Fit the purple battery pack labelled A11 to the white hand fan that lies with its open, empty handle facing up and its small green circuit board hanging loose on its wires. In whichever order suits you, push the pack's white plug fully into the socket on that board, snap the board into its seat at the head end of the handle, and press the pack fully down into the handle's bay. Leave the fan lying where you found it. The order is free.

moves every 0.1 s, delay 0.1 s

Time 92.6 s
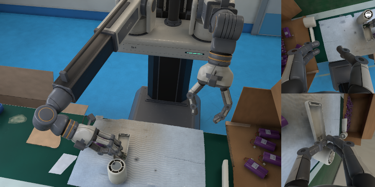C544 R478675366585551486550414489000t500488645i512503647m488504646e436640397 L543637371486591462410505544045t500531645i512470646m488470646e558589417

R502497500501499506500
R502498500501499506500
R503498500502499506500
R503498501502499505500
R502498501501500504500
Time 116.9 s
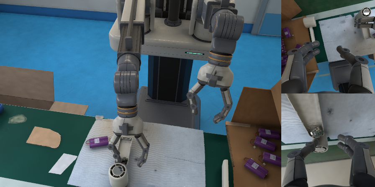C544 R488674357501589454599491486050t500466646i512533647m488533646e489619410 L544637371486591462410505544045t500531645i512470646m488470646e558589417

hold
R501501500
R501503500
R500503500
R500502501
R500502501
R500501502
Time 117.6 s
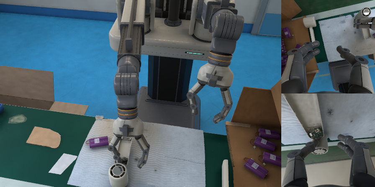C544 R488675356501589454599491486050t500466646i512533647m488533646e489621410 L544637371486591462410505544045t500531645i512470646m488470646e558589417

R499501503
hold
R499500503
R499500503
R499500502
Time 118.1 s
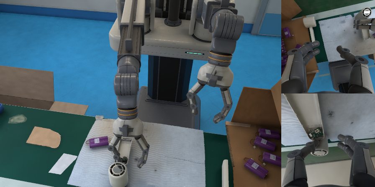C544 R488676357501589454599491486049t500467645i512533647m488533646e489621411 L544637371486591462410505544045t500531645i512470646m488470646e558589417

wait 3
Rt500499500
hold
hold
R500497500
R500495501
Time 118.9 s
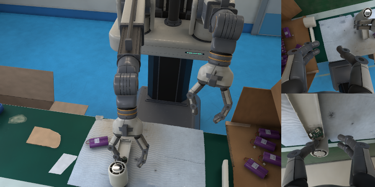C544 R487677358501589454599491486049t500467645i512533647m488533646e488622411 L544637371486591462410505544045t500531645i512470646m488470646e558589417

R500494503500496500500
R499495506500491500500
R498498509500488500500
R497500510500489500500
R498501507500493500500
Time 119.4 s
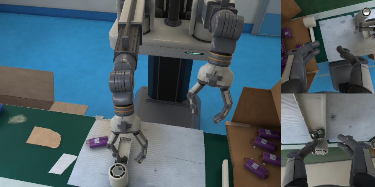C544 R487675360507589454600491499050t500466645i512533647m488533646e486620413 L544637371486591462410505544045t500531645i512470646m488470646e558589417

hold
hold
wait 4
R500501501500499500500
R500503502
R500504502
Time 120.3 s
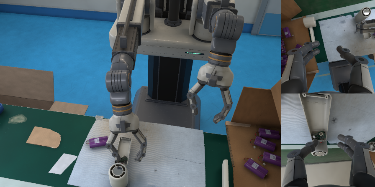C544 R487676361509589455600491503050t500466645i512533647m488533646e484621414 L544637371486591462410505544045t500531645i512470646m488470646e558589417

R500503501500502500500
R501503500500506500500
R501503499500510500500
R501503499500512499500
R501503500500512499500
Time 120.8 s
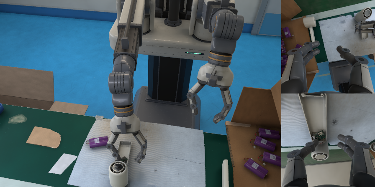C544 R487678361505589454600492495050t500466645i512533647m488533646e486623414 L544637371486591462410505544045t500531645i512470646m488470646e558589417

R500503501500511500500
R500502500500509500500
R501501500499505500500
Rt500499501
hold
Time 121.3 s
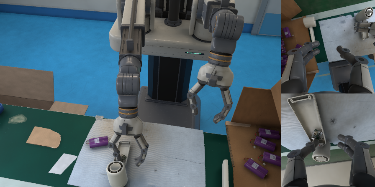C544 R487679361498589454597491479049t500467645i512533647m488533646e490624414 L544637371486591462410505544045t500531645i512470646m488470646e558589417

Rt500498501
R499499501
hold
Rt500497500
hold
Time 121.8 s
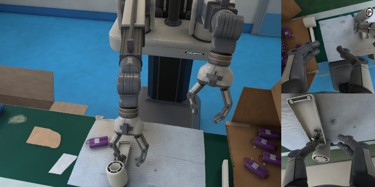C544 R487679361497589454597492478049t500467646i512533647m488533646e490624415 L544637371486591462410505544045t500531645i512470646m488470646e558589417

Rt500497500
hold
hold
R501498500t500497500
R501497499
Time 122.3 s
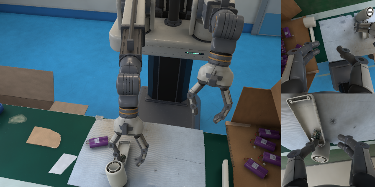C544 R487679361498589454597491479050t500466645i512533647m488533646e490624415 L544637371486591462410505544045t500531645i512470646m488470646e558589417

R501496499
R501495498t500499500
R501495498t500501500
R501495498501501500500t500502500
R499492500503503499500
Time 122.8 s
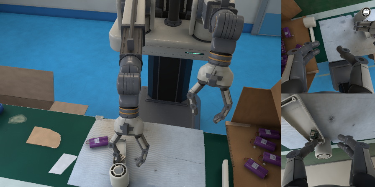C544 R487678360498589454597491478052t500464645i512533647m488533646e490623413 L544637371486591462410505544045t500531645i512470646m488470646e558589417

R496489502505505499500
R492490504508508498500
R491493506512511498500
R490496507514512497500
R490496506514512497500
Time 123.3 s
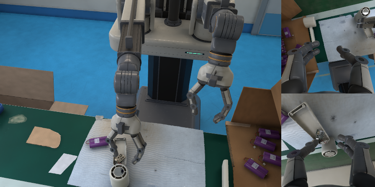C544 R485675361495594465594492466050t500466645i512533647m488533646e489618408 L544637371486591462410505544045t500531645i512470646m488470646e558589417

R489497506513512497500
R489498506513512497500
R489499507514512497500
R489500506514512497500
R490501506513512498500
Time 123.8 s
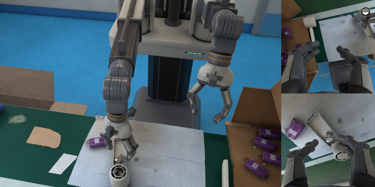C544 R478674365497600493582499443050t500466645i512533647m488533646e484614396 L544637371486591462410505544045t500531645i512470646m488470646e558589417

R491501506511511498500
R492500505510509498500
R493500504508507498500
R495500503506505499500
R497499503504503499500
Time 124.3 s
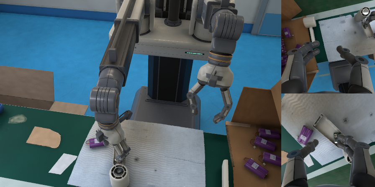C544 R474675368501599511572507431050t500466645i512533647m488533646e478614387 L544637371486591462410505544045t500531645i512470646m488470646e558589417

hold
hold
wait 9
R499500503500498500500
R497502504500497500500
R496503504500496500500
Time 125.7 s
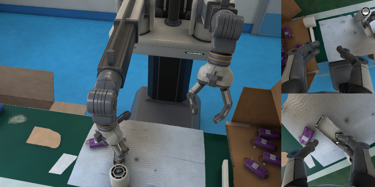C544 R474675369502599514571509430050t500466645i512533647m488533646e476615385 L544637371486591462410505544045t500531645i512470646m488470646e558589417

R497502502500497500500
R498501502
R499502502
R500503503496500500500
R500504504493500499500
